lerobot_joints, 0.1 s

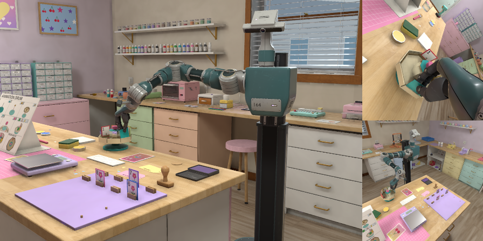R joints 55 105 -72 103 56 -88 102, 277 -646 111, -16 -4 -99, -17 -98 7, 0, tips 15 40 124, 24 52 125, 7 52 125, -10 43 56, -22 41 51. Torso joints 628. Base. Camera 1744 473 459, -87 -47 -16, -48 88 0
{"j1.pos": 54.7, "j2.pos": 105.3, "j3.pos": -71.7, "j4.pos": 102.6, "j5.pos": 56.0, "j6.pos": -88.4, "j7.pos": 102.2, "grip.pos": 0, "thumb_x.pos": 15.4, "thumb_y.pos": 39.8, "thumb_z.pos": 124.0, "index_x.pos": 23.9, "index_y.pos": 52.4, "index_z.pos": 125.3, "middle_x.pos": 6.7, "middle_y.pos": 51.6, "middle_z.pos": 125.4, "ring_x.pos": -10.1, "ring_y.pos": 42.6, "ring_z.pos": 55.8, "little_x.pos": -21.8, "little_y.pos": 41.4, "little_z.pos": 50.6, "t1.pos": 628.4, "forward.pos": 0.0, "left.pos": 0.0, "turn_left.pos": 0.0}

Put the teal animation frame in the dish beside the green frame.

{"j1.pos": 54.9, "j2.pos": 105.4, "j3.pos": -72.1, "j4.pos": 102.9, "j5.pos": 55.8, "j6.pos": -87.8, "j7.pos": 104.2, "grip.pos": 0, "thumb_x.pos": 17.2, "thumb_y.pos": 53.7, "thumb_z.pos": 118.8, "index_x.pos": 21.8, "index_y.pos": 45.8, "index_z.pos": 122.3, "middle_x.pos": 5.1, "middle_y.pos": 44.2, "middle_z.pos": 121.5, "ring_x.pos": -10.2, "ring_y.pos": 42.8, "ring_z.pos": 55.4, "little_x.pos": -21.5, "little_y.pos": 41.4, "little_z.pos": 50.6, "t1.pos": 628.4, "forward.pos": -0.1, "left.pos": 0.0, "turn_left.pos": 0.0}
